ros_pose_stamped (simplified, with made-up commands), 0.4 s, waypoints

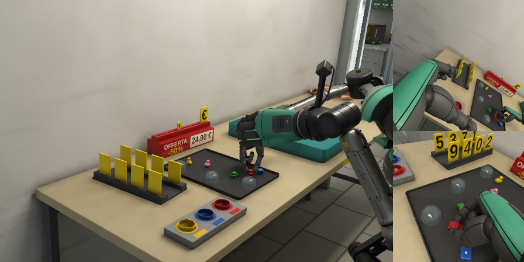R 438 -356 888, 3 52 -85, 100 -6 0, 3, tips 15 34 124, 15 61 125, 6 44 73, -10 40 64, -21 39 58. L 512 88 1190, -13 -89 -43, -99 11 5, 96, tips 15 12 123, 21 -106 124, 4 -106 125, -13 -107 122, -28 -104 102. Base. Camera 748 994 1480, -8 -94 -32, -100 7 5
right_pose: {position: {x: 0.4382, y: -0.3560, z: 0.8885}, orientation: {x: -0.701, y: -0.660, z: -0.197, w: 0.186}}
right_gripper: {position: 0.0032}
right_thumb: {thumb_x: 0.0151, thumb_y: 0.0342, thumb_z: 0.1240}
right_index: {index_x: 0.0155, index_y: 0.0612, index_z: 0.1248}
right_middle: {middle_x: 0.0064, middle_y: 0.0436, middle_z: 0.0726}
right_ring: {ring_x: -0.0098, ring_y: 0.0401, ring_z: 0.0644}
right_little: {little_x: -0.0215, little_y: 0.0393, little_z: 0.0579}
left_pose: {position: {x: 0.5123, y: 0.0877, z: 1.1901}, orientation: {x: 0.573, y: -0.622, z: 0.338, w: 0.412}}
left_gripper: {position: 0.0960}
left_thumb: {thumb_x: 0.0150, thumb_y: 0.0120, thumb_z: 0.1231}
left_index: {index_x: 0.0211, index_y: -0.1056, index_z: 0.1242}
left_middle: {middle_x: 0.0040, middle_y: -0.1062, middle_z: 0.1253}
left_ring: {ring_x: -0.0126, ring_y: -0.1069, ring_z: 0.1215}
left_little: {little_x: -0.0281, little_y: -0.1044, little_z: 0.1022}
base: {forward: 0.0000, left: 0.0000, turn_left: 0.000}

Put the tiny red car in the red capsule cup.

right_pose: {position: {x: 0.4661, y: -0.3091, z: 0.9395}, orientation: {x: -0.700, y: -0.661, z: -0.197, w: 0.186}}
right_gripper: {position: 0.0013}
right_thumb: {thumb_x: 0.0145, thumb_y: 0.0360, thumb_z: 0.1243}
right_index: {index_x: 0.0156, index_y: 0.0606, index_z: 0.1243}
right_middle: {middle_x: 0.0064, middle_y: 0.0437, middle_z: 0.0711}
right_ring: {ring_x: -0.0098, ring_y: 0.0401, ring_z: 0.0642}
right_little: {little_x: -0.0213, little_y: 0.0393, little_z: 0.0575}
left_pose: {position: {x: 0.5121, y: 0.0879, z: 1.1900}, orientation: {x: 0.573, y: -0.622, z: 0.338, w: 0.412}}
base: {forward: 0.0002, left: 0.0002, turn_left: 0.000}
